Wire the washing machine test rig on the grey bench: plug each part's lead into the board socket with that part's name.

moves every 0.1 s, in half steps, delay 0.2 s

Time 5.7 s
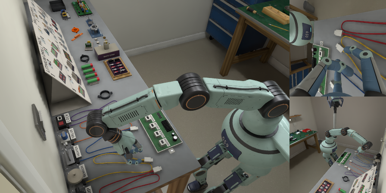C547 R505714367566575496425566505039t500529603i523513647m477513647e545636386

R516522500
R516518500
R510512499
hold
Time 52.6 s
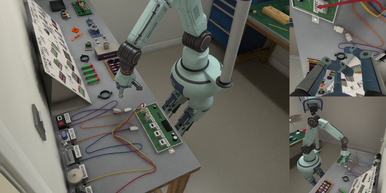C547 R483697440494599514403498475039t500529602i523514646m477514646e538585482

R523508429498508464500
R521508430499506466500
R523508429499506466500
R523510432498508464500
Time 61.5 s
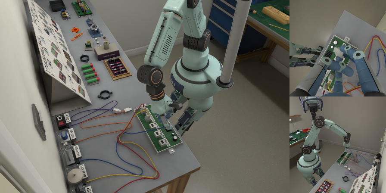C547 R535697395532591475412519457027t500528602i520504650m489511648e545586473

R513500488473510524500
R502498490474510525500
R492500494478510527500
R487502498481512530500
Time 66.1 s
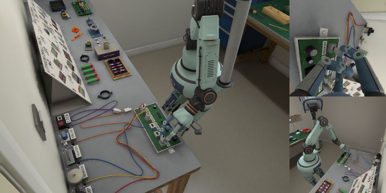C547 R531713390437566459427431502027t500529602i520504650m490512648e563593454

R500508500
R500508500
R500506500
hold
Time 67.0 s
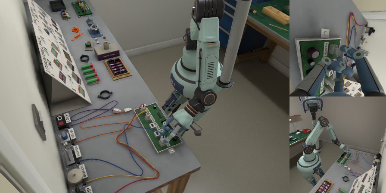C547 R531714390437566459427432502028t500528602i520504650m490513647e563594453

R500512500
R499514501
R497514500
R497512500
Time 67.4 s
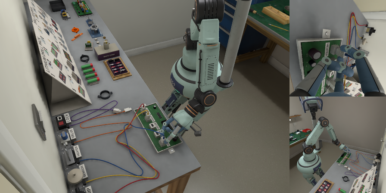C547 R531716390437566459427432502029t500529602i522504651m492515647e563595452

hold
hold
Ri503502500m491505499
Ri504503500
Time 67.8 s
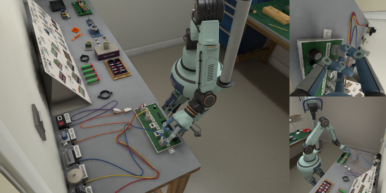C547 R531716390437566459427431503030t500528602i522504651m494516646e563595451

R499508499i505503500m491504499
Rm489505500
Ri499504498m491499501
Ri497505497m493495502
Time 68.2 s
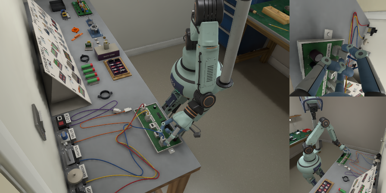C547 R531718390437566459427432502039t500529602i527507651m485521644e563596451

Ri497505497m497493502
Rm499495501
Rm500497500
Ri499503499
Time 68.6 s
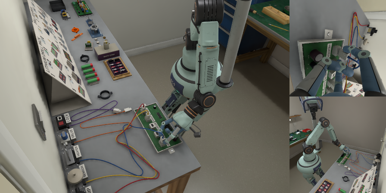C547 R531717390437566459427432502039t500529602i524511648m478516647e563596451

Ri498503498m500499500
Ri498503498
Ri498502498
Ri499500500
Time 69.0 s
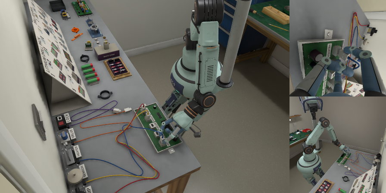C547 R531717390437566459427432502038t500528602i522514646m477514646e563596451

R497496500506498498500i500498501
R497492500512496492500i501498502
R496486498518492487500
R493482498522490483500
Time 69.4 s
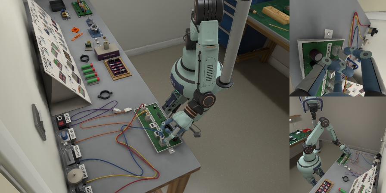C547 R531717390439569461425434498038t500529602i522513647m477514646e562594453

R492480497525488483500m500499500
R493478495527488482500i500500499
R493478495525488480500
R495480494525486480500
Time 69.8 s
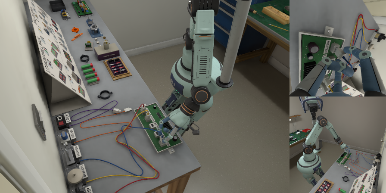C547 R530713389452582470418445481038t500528602i523513647m477514646e559590459

R495482494525486483500
R496482496525488483500
R497486497519490486500
R499492499513494488500
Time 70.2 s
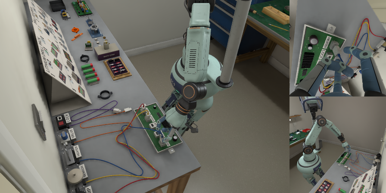C547 R529709388465592482415461465038t500529602i523513646m477513646e556589461

R499496501
R500498500503498497500
hold
hold
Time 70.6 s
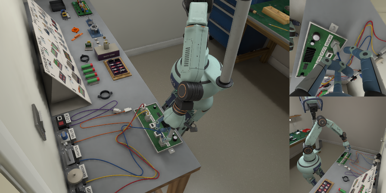C547 R529708388471595487414468460038t500528602i523513646m477513646e555589461

Ri491495500m509494500
Ri491495501m509495501
Ri491495501m509495501
Ri489494499m511494499
Ri490494498m510494498
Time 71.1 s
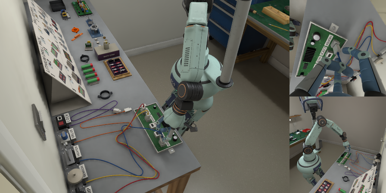C547 R529708388471595487414469460028t500528602i516509647m484509647e555589461

hold
hold
hold
hold
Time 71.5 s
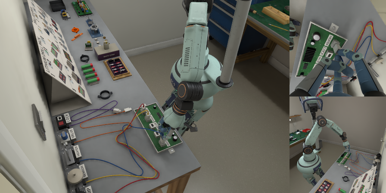C547 R529708388471595487414469460016t500529602i508504647m492504647e555589461

hold
Rt500500499
hold
R500502500
R500510500
R499520501t500500501
R499526501
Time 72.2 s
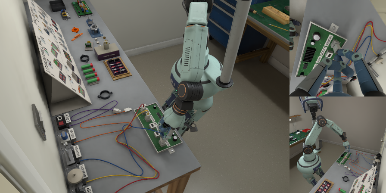C547 R529708388471595487414469460015t500528601i508504647m492504647e555589461

R499530501i497499499m504499498
R499536499i496499499m506499498
R499538501i494499499m507498498
R499538501t500500499i493498499m509497498
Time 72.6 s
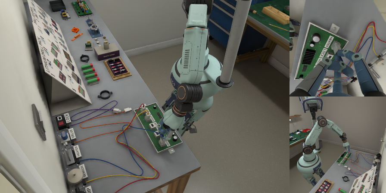C547 R529710388471595487414468460014t500528602i507504645m493504645e555591459

Rt500500498i492497499m511496497
Ri491495499m511495498
hold
hold
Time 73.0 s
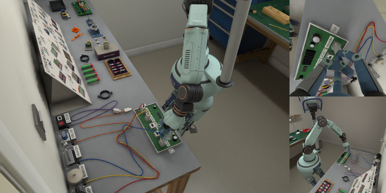C547 R529710388470594486414467460014t500528601i506505646m493505646e555591459

R496530501t500500502i500499499m500498499
R496522501i500498498m500497498
R496512501i500498497m500496497
R499504501i499497497m500494497
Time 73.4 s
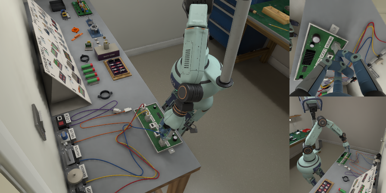C547 R529710388471595486414467460013t500529601i506504646m494505646e555590460

R499502501m501494498
Rt500500499i496499499m504496499
Rt500500499i497500501m504501501
R501502501t500500499i497501501m505504502
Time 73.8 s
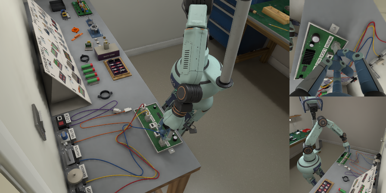C547 R528710388471595487414468460014t500528603i508502644m492500644e555590460

Ri508507502m493506502
Ri508507500m491505500
Rt500500501i509506500m490503500
Ri510507500m490503499
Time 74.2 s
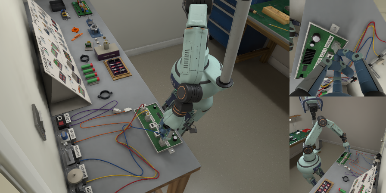C547 R529710389471595487414469460016t500529601i511505646m492503646e555590460

Rm490506500
Rm491507501
Rm495506501
hold
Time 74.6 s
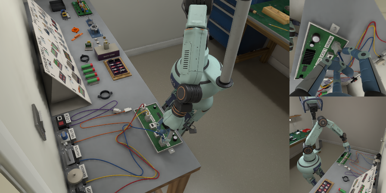C547 R529711389471595487414469460034t500529602i521513646m480508645e555590460

hold
hold
hold
R500488500491502502500
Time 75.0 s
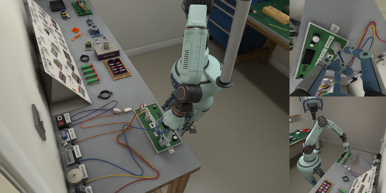C547 R529711389471595487414469460038t500529602i522513646m477513646e555590460

R497476503484504503500
R489466512476504506500
R477464523469506504500
R461468534466508498500
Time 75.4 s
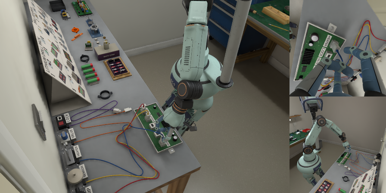C547 R528706389468592478414462465038t500529602i522513646m477513646e555587465

R446478545466510492500
R437488550468512485500
R436496551473512478500
R433500551476512476500
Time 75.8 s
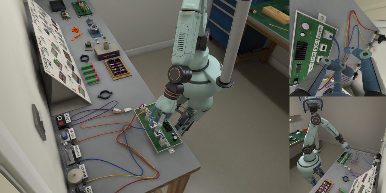C547 R517701397471586458410461482038t500528602i522514646m477513646e552581479

R433500551480512475500
R433498551485510471500
R433500551489508467500
R433502551496506466500
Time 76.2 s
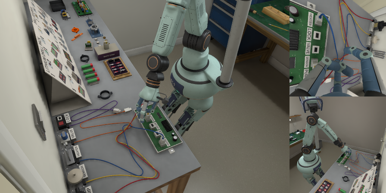C547 R503700408484583446403478495038t500529602i522514646m477513646e546580486

R436502546502504466500
R441500544506502465500
R444500542512500465500
R448500538516500467500
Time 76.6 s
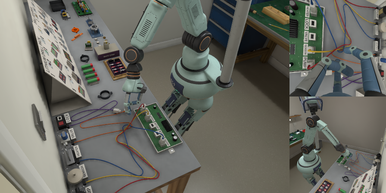C547 R490700419505584446400504499038t500528602i522514646m477513646e536584488

R450500534518500469500
R451500532520500469500
R451502532520500469500
R453506531522502470500
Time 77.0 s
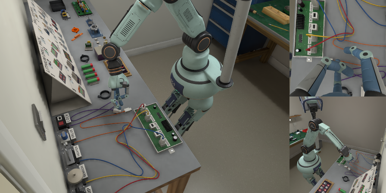C547 R479700427526587458404529501038t500529602i522514646m477513646e524591486

R454512533522502470500
R457520530522500470500
R462530526520500472500
R471540518520502472500
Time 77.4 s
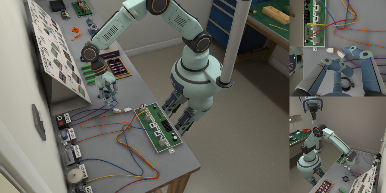C547 R470703435545585472413549508038t500529602i522514646m477513646e510605484

R480544510519502473500
R490540504516500478500
R499530499511498485500
R501516499506500492500
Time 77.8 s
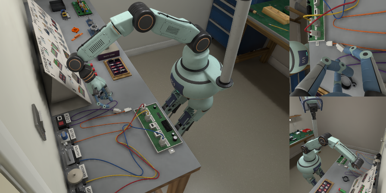C547 R466711438561577482424563517038t500529602i522514646m477513646e499623480

hold
hold
hold
R509512495499498501500
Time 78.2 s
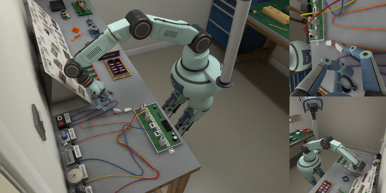C547 R466713438564576485427566518038t500529602i522514646m477513646e498627479

R515524492499494501500
R519528491500494500500
R517528493
R519524494
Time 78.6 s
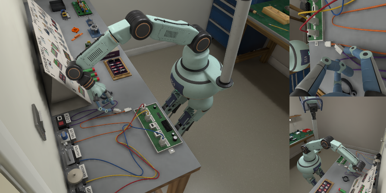C547 R468717436564576486426565516038t500528602i522514646m477513646e498627477

R516520497
R510510499
hold
R500502500
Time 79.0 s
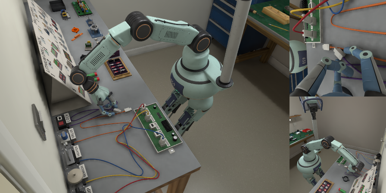C547 R472721436564576486426565516038t500529602i522513646m477513646e499627476

hold
hold
Ri501501501
R500500497
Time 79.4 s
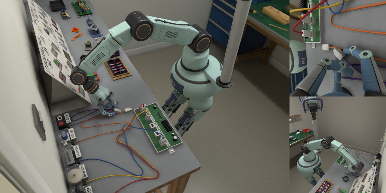C547 R472721436564576486426565516037t500529602i522512646m477513646e499627476

R500500494
R499502493
hold
R500500497
hold
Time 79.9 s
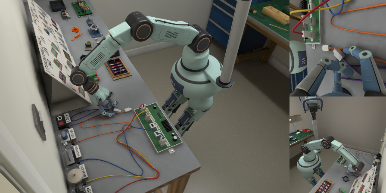C547 R471721435564576486426565516037t500529602i521512646m477513646e499628476

hold
hold
Ri490495501m510495501
hold
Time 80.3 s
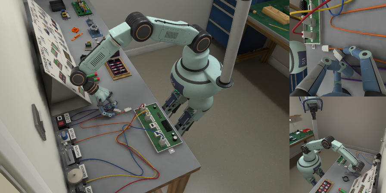C547 R472721435564576486426565516037t500529602i522512646m477513646e499628476

Rm510495500
Ri493496498m509496498
Ri489495496m514495496
hold
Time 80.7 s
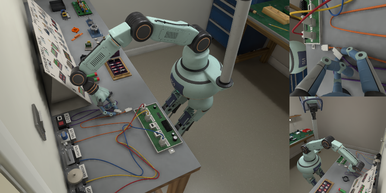C547 R472721434564576486426565516028t500529602i517509648m483508648e499628476

Ri488497496
Rm511498496
Rm511499496
hold
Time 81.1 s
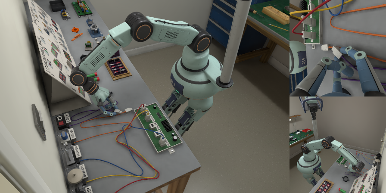C547 R472721435564576486426565516026t500529602i517506649m485506648e499628476

hold
R500488500497498505500
R500474500492498515500
R503458500489498523500
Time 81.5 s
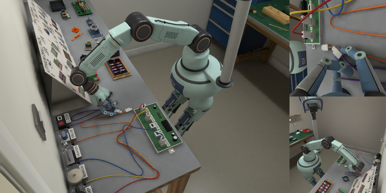C547 R471721434563577486425564515026t500528602i517507649m485506648e499626476

R504448502485498529500
R507442502484498530500
R510444499485498532500
R516446494484498533500
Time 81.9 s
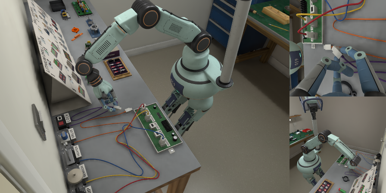C547 R472711434547586478413549508026t500529602i517507649m485506648e508609480

R525450489484496533500
R534458484484496533500
R540466478485498532500
R546476473485498532500
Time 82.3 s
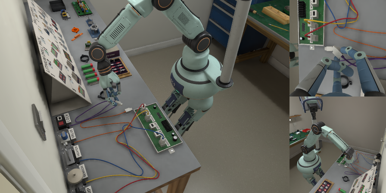C547 R476700432525591468404527501026t500529602i517506649m485506648e523592486

R550486472485496532500
R553494469487496533500
R554498468488498535500
R554500468491498535500
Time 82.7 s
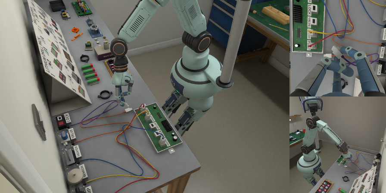C547 R486697425503591459400502497026t500529602i517506649m485506648e538582490

R557500468494498535500
R556500467495498534500
R557500465496496535500
R557502465501496537500
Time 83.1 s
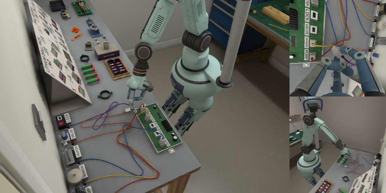C547 R497697418481587454403476496026t500529602i517506649m485506648e549577492

R557502465502496536500
R558500463505498536500
R558500463505500536500
R558506463509502535500
